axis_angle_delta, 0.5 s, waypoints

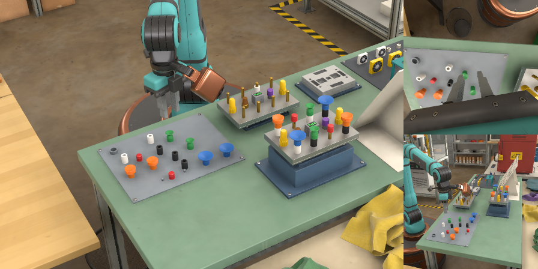R 639 -100 78, 0 1 -100, -63 78 1, 30. Camera 2078 -114 1068, -80 5 -60, 11 99 -6

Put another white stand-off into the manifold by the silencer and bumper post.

position: 2.4 -6.2 -2.8; rotation: -0.07 -0.01 1.00 3.4
